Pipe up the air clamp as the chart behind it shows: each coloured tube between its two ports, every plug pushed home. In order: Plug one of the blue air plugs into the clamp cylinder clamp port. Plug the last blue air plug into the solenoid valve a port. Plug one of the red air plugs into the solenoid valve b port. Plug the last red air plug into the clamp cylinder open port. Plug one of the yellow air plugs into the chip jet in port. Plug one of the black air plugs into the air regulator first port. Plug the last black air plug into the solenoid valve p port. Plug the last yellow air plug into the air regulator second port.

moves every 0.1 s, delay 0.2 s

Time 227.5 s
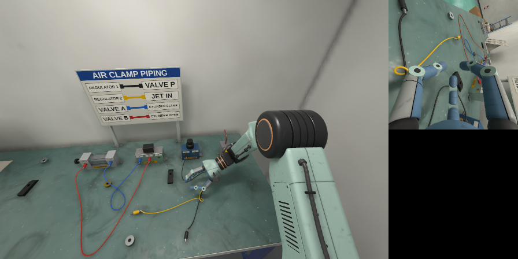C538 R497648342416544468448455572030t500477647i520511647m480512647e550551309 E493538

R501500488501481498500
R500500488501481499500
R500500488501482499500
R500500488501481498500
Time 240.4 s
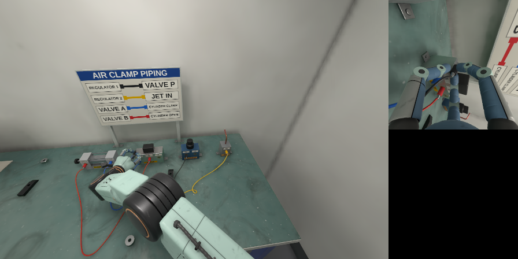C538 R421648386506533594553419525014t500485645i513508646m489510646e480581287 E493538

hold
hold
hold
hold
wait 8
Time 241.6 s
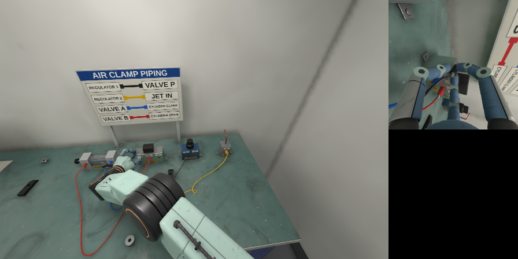C538 R421648386506533594553419525014t500485645i513508646m489510646e480581287 E493538

hold
Rt500502500i497498499m502496499
R500500500t500504499i493496497m506494497
R501495498500500501500t500504498
R503489494500500502500t500504498i493496496
R511490483500499505500t500502499i496498498m503497498
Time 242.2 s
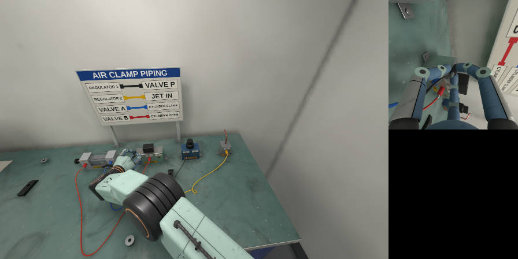C538 R421648385506533594553419525011t500487645i513507646m489508646e480581287 E493538

R519497474500499508500m504498498
R523501470500499509500
R524503470500500510500t500503499i495498498m506497498
R527505472500500511500t500504498m506497497
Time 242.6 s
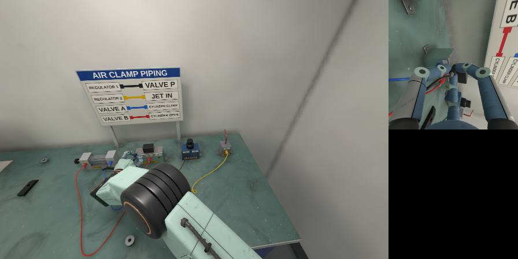C538 R427645377502533594560424525011t500487645i512506645m489507646e483570285 E493538

R530507475500499511500i494497497
R533511483500499512500m506497496
R534516490500500512500i493497497m506495497
R534518495500500512500t500503499i494497497m505496497
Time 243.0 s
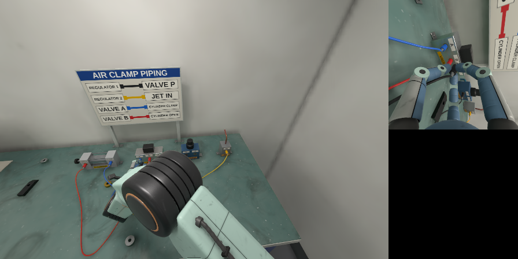C538 R439647365494533594571435527011t500487645i512506646m490507646e488559283 E493538

R532517497500500511500t500502499i496498498m503497498
R526514499500500509500i496498498
R517510500500500506500t500502499m504497498
R508505500
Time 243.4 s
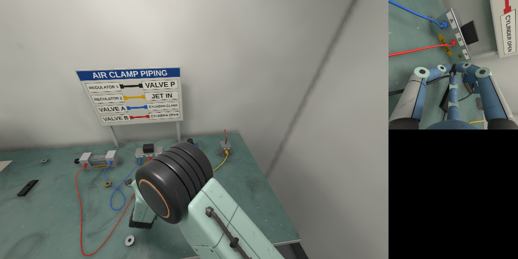C538 R453655362488531594581448527011t500486645i512506646m489507646e493556286 E493538

R504502500500500501500
hold
hold
hold
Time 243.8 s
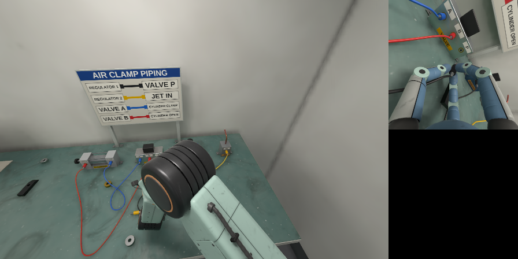C538 R456657362487530594583452527011t500486645i512506646m489507646e494557288 E493538

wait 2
R499500507
R498501515500499500500
R497501520500498500500
R497500520
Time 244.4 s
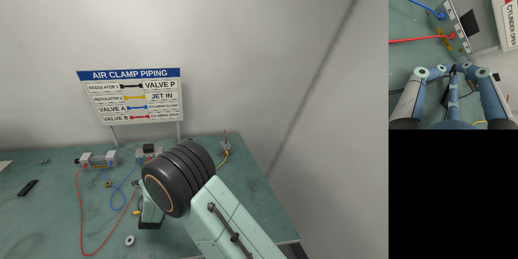C538 R456656364487530594583452527011t500486645i512506646m489507646e494558289 E493538

R497501520500499500500
R497501519501498500500
R498500518
R498500515500499500500
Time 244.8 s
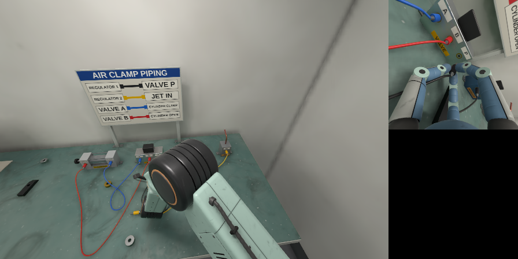C538 R455657372485530594583452529011t500486645i512506646m489507646e496560292 E493538

R499500510500499500500
R500501506
R500501504
R500501503
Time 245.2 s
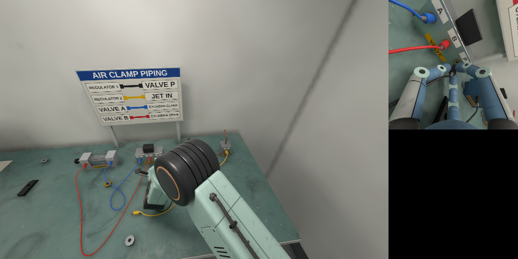C538 R454657379483530594582452530011t500486645i512506646m489507646e497562295 E493538

R500501502
R500500502
R500500503
R500500503
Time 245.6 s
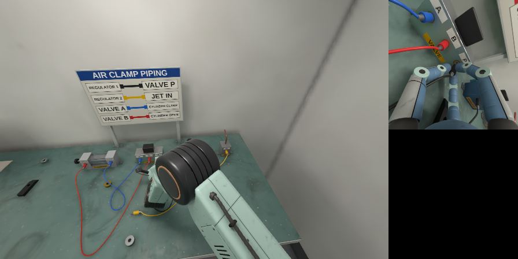C538 R454657380483530594582452530011t500486645i512506646m489507646e497563296 E493538

R500500503
hold
R500500502
Rt500504499i495498498m506497497
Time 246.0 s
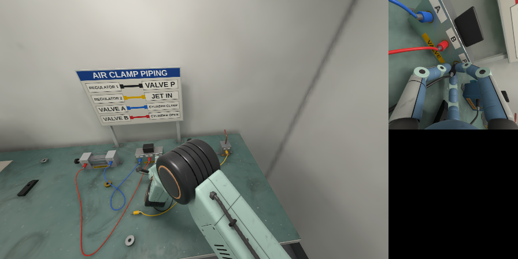C538 R454657381483530594582452530011t500486645i512506645m489507646e498563296 E493538

Ri494498498
Rt500505498i494498497
Rt500507497i492496496m509495495
Rt500512494i485492491m516491490
R499500502t500517490i479489486m522488485
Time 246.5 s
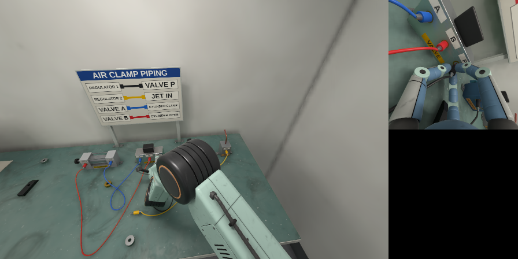C538 R454657382483530594582452530010t500487646i512506645m489506645e498563296 E493538

hold
R500500503t500516491
R500500504
R499500506
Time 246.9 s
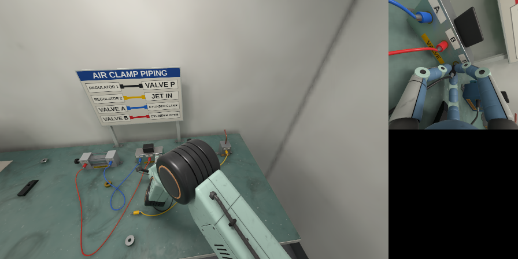C538 R454657382483530594582452530008t500488645i511505645m490506645e497563296 E493538

R499501507
R499501507
R499500507
R499500508
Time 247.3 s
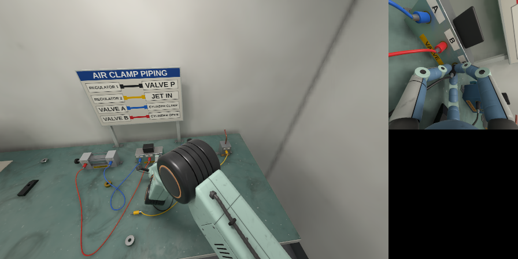C538 R453657383483530594582452530008t500488645i511505644m490506645e498564297 E493538

R499501508
R499501509
hold
hold
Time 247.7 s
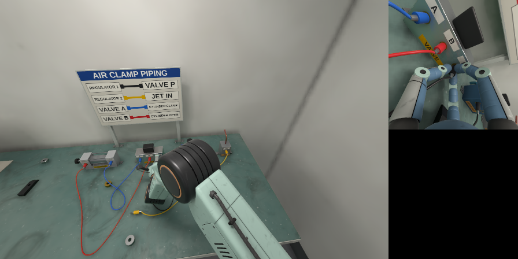C538 R453657384483530594582452530008t500488645i510505644m490506645e498564298 E493538

Ri480490488
hold
Rt500512493i485493491m516491490
R500501502t500504498i495497497m506497497
R500501500t500499500i501500500m499500500
R500501500t500497500i502502500m497502500
Rt500496500i503502500m496502500
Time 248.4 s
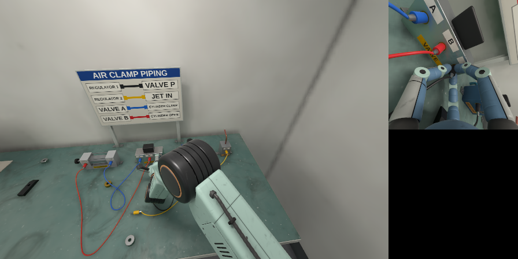C538 R453657385483529594582452530009t500487645i511505644m489506645e498564298 E493538

R501501497501501500500
R501500493501502500500
R501500491501503501500i501501500
R501500492502503501500t500502502i499500502m501499502
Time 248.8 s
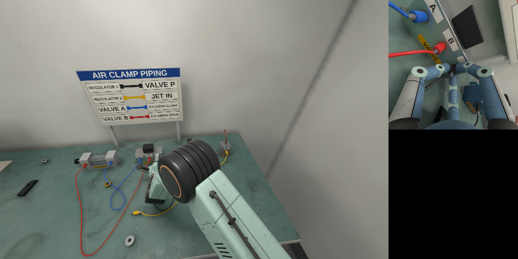C538 R454658384484529594582452529017t500483645i514507645m486508645e497564297 E493538

R501501492502502500500
R500501492501502500500t500503501i498500501m502499501
R500500496501502501500t500506500i496498500m505498500
Rt500506500i496498500m505497500
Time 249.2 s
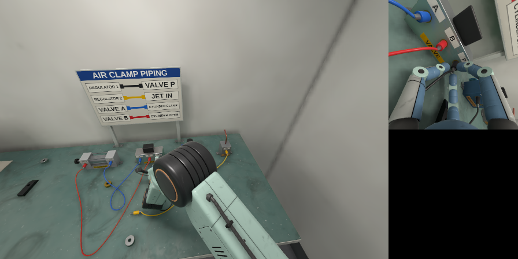C538 R454657380487527595584452525017t500484647i515508646m485508647e496565296 E493538

Rt500506500i496498500m505497500
Rt500506499i496498500m505497500
Rt500507499i496498500m505497500
R501500503t500502499i500500499m505497500
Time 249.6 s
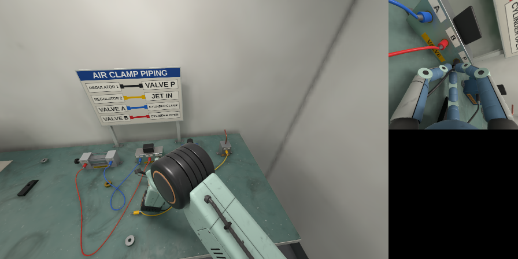C538 R454658379488526596585452523007t500489648i511506647m490505647e495565295 E493538

R501500505t500504498i496498498m504498498
R500500506t500510495i490494495m510495494
R500499507t500511495i488494495m511494493
R500500509t500511495i488493494m512494493
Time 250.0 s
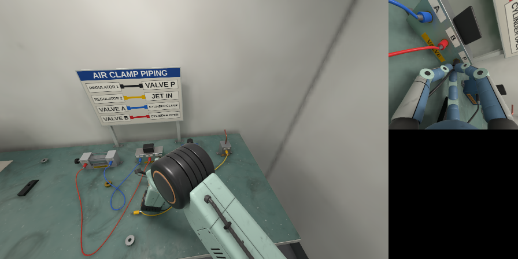C538 R454658380488526596585452523004t500490648i511506647m493503648e495565295 E493538

R499500512t500511495i487492493m513493492
R499500515t500512494i486492492m514493491
R498500517t500513494i485491492m515493491
R498501519t500514493i485491492m517493490
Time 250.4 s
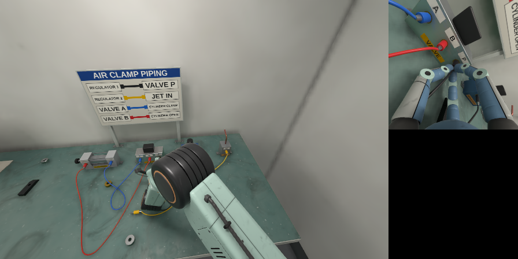C538 R454657381488525596584452523002t500491647i509506647m492503647e495566296 E493538

R498502520t500515492i485491491m519493489
Rm520493489
R499503516t500509494i492494495m513496492
R500503512t500496498i504501501m501504497
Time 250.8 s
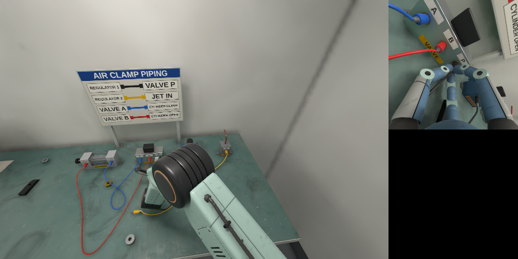C537 R453657383488525596584452523003t500491648i507505644m489500647e495566298 E493538

R501503509t500488499i512506502m492509499
R501502505t500487500i513507503m490510500
R501502500t500488501i514508505m490510501
R500500493t500495500i506504502m496505501
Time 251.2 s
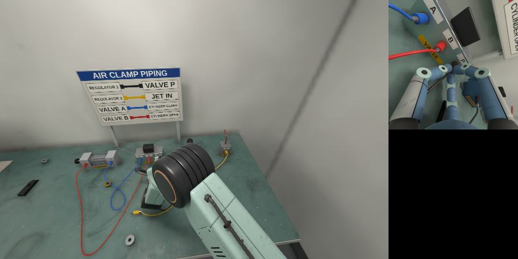C538 R454657382488525596585452523008t500487646i509505642m488503645e495566296 E493538

R500499494t500499500i501501501m499502501
Rt500501500
Ri499499500
Rt500501500
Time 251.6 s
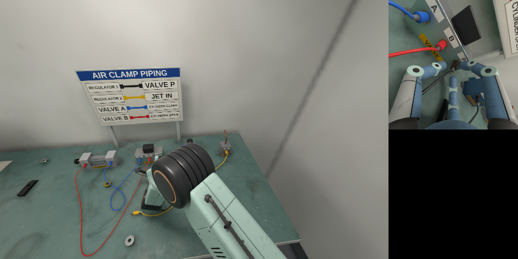C538 R454657381488526596585452523032t500476646i521512647m480512646e495565296 E493538

R500499498
R501490492500499500500
R502480486499496500500
R504477479498491499500
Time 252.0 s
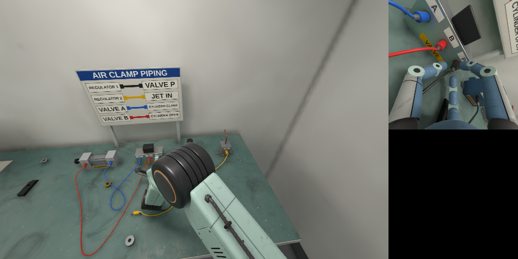C538 R454657380488526596585452523030t500477646i520511647m480512647e495565295 E493538

R506480473497486499500
R506488474497483499500
R506495477497482499500
R505499478497481499500
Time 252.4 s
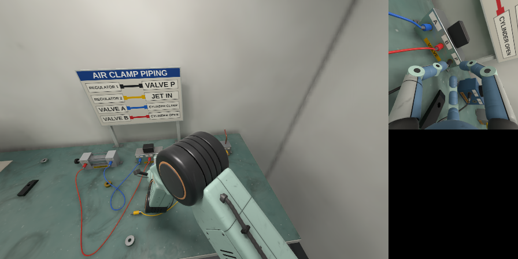C538 R455649371476528593580452535030t500477646i520511647m480512647e501553291 E493538

R505500479496480498500
R505500479496481498500
R505500479497481498500
R504500479497480497500
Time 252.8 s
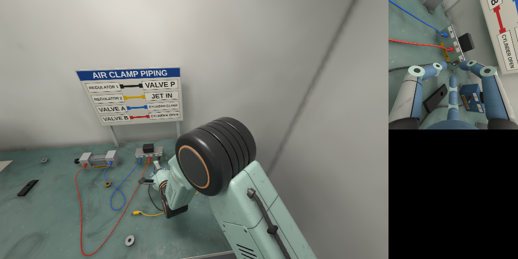C538 R457647361452533581566453558030t500477646i520511647m480512647e510545291 E493538

R504500479497480497500
R505500479498481497500
R505500479498480497500
R504500479497480497500
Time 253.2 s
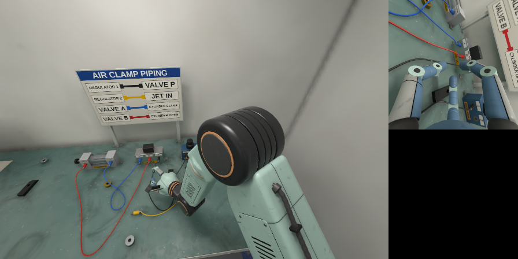C538 R458647351433539563545454576030t500477646i520511647m480512647e519540292 E493538

R504500480498480497500
R504500480498480497500
R504501479498480496500
R504500479499480496500
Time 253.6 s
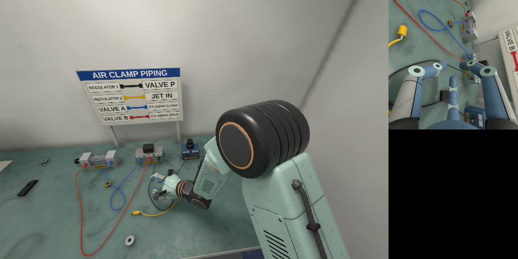C538 R460647341420544541519455587030t500477646i520511647m480512647e526538292 E493538

R503500480499480496500
R502502480499481496500
R499505480500481496500
R489514481500482497500
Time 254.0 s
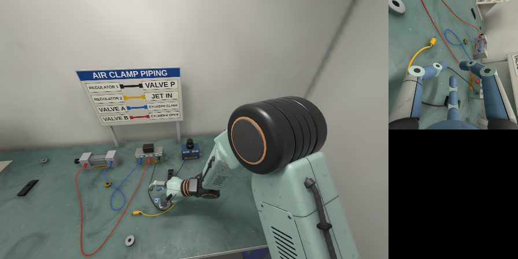C538 R461647330414549515490456589030t500477646i520511647m480512647e530536292 E493538

R480522483500485497500
R480522489500491498500
R485516494500496499500
R492509498
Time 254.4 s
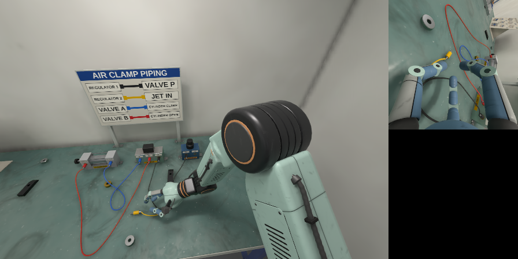C538 R457653322416554493466457584030t500477646i520511647m480512647e527540295 E493538

R496503500
hold
hold
hold
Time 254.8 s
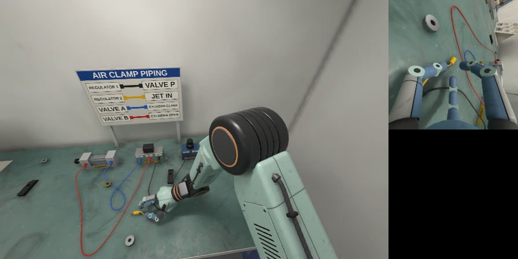C538 R453658320417555490462458582030t500477646i520511647m480512647e523544298 E493538

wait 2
R489501500500499500500t500502500i497498499m503498499
R478503499t500505498i492496497m508495497
R475506499499499500500t500502500i497498499m503498499
R478509499t500499501i502501501m499501501
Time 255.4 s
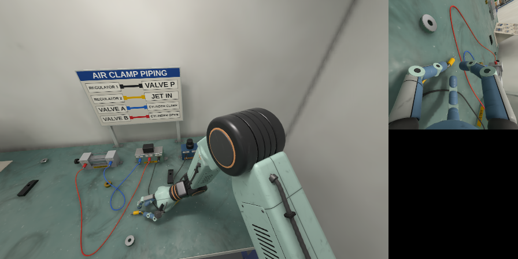C538 R449658320417555489462458582027t500478646i518510646m481511646e522544298 E493538

R487512499500499500500
R495512500i503502501
R498508500
R500505500
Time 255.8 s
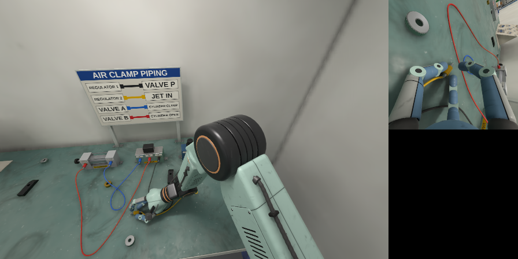C538 R442663320417555488460458582026t500479647i518510646m482510647e516549299 E493538

hold
Rt500499500
hold
R500501500m499500500
Rt500504500i496498500m504497500
hold
Rt500504500i496498500m504497500
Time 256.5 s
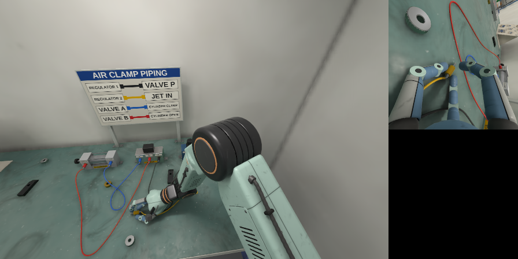C538 R441664320417554488461458582026t500480646i519511647m482511647e515551300 E493538

Rt500504500i496497500m505497500
Rt500504500i496497500
Rt500502499i497498498m504497498
Rt500505497i494497496m507495495
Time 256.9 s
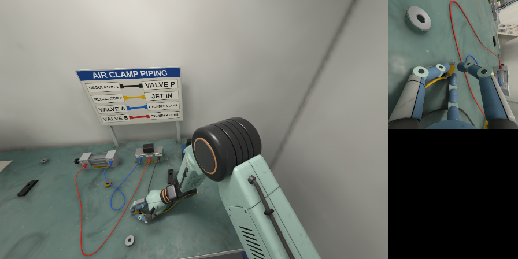C538 R441664320417555488460458582017t500484646i515508647m486508647e515551300 E493538

Ri494497496m508494495
Rt500507497i494497497
R500501500i497498499
Rm505493497
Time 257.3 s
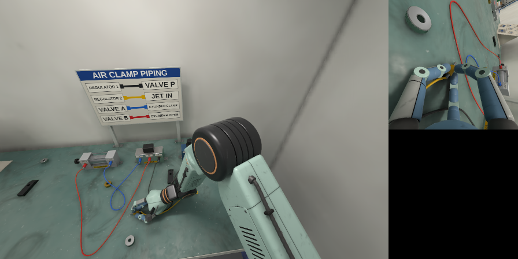C538 R441664320417555488460458582009t500485646i509505644m490508646e515551300 E493538

R500501500
R500501500
R500501500m504491496
R500501500
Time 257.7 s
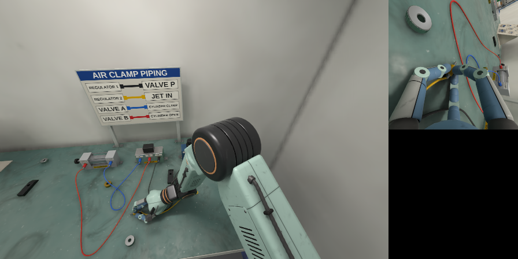C538 R441665320417555488460458582007t500486646i506503643m490509646e515551300 E493538

hold
hold
hold
hold
hold
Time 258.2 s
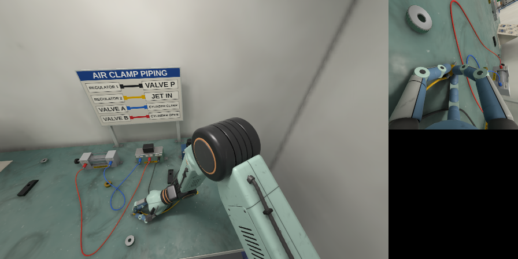C538 R441665320417554488461458582006t500486646i506503643m490508646e515551300 E493538

hold
R500498500
R500495500
R500492500
R500490500m504491497
R500487500
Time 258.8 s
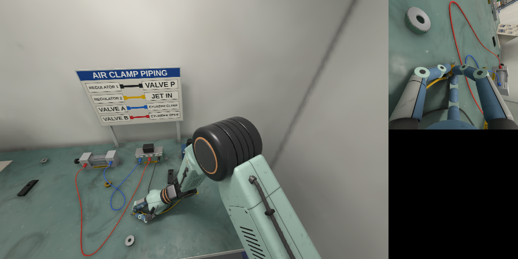C538 R441664320417555488461458582007t500486646i506503643m489508646e515551300 E493538

R500485500
R500486500
R500488500
R500494500
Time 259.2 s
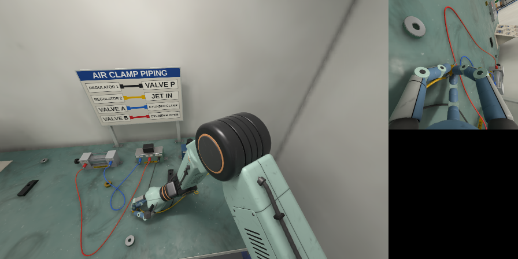C538 R442658320417555488461458582007t500486646i506503643m488507647e517547297 E493538

hold
hold
R503489505500501501500
R508477512500502501500
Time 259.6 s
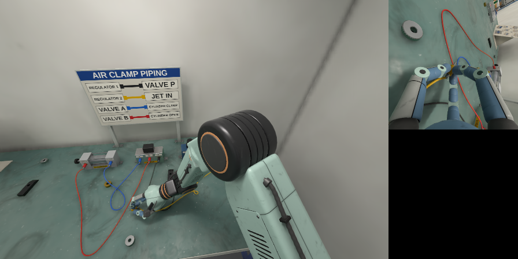C538 R442656320417555488460458582007t500486646i506503643m488507647e518545296 E493538

R513470518501505501500
R517469523503509501500
R518476525504513501500
R517486525504516502500
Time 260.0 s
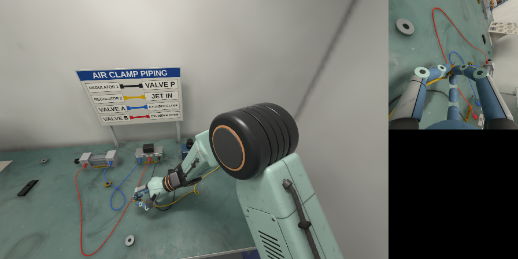C538 R446646326416554493466457583007t500486646i506503643m488507647e523540293 E493538

R516494524505518502500
R515498523506518502500
R515500521506518501500
R514501521506519500500
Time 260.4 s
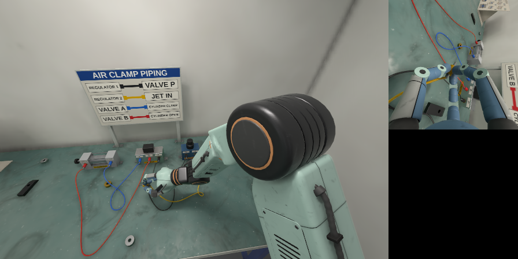C538 R453640337416551518488450586007t500486646i506503643m488507647e528534288 E493538

R514501521506519500500
R515501521506519500500
R515500522506519500500
R514500522506519499500
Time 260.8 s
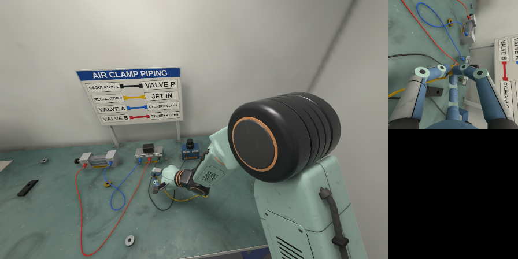C538 R460640347424547544511443581007t500486646i506503643m488507647e529533287 E493538

R514500522506519498500
R514500522505519498500
R514501522505519498500
R514501522505519497500
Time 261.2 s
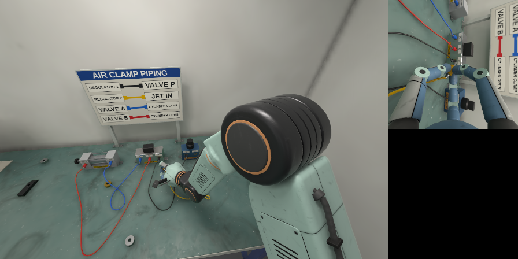C538 R467640358441544567531436570007t500486646i506503643m488507647e526533287 E493538

R513500523505519497500
R513500523505519497500
R513500523505519496500
R513500523505519495500
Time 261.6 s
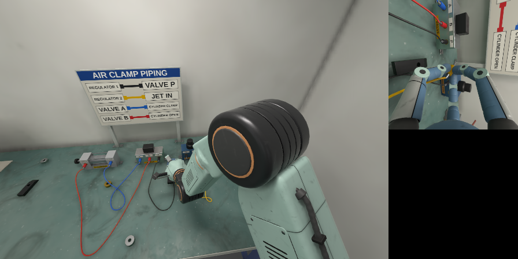C538 R474640368464541584546430554007t500486646i506503643m488507647e522536288 E493538

R512501524504518495500
R511501526504518496500
R509504531503516496500
R506506534502514496500
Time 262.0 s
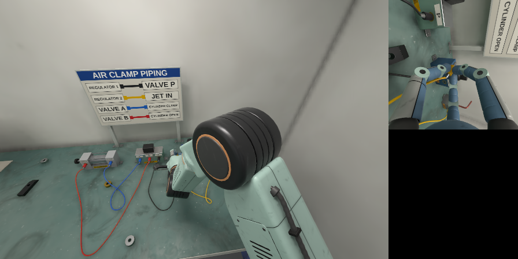C538 R481640379490537593553423536007t500486646i506503643m488507647e516540290 E493538

R502506530502509498500
R499505522
R499503512500501500500
hold
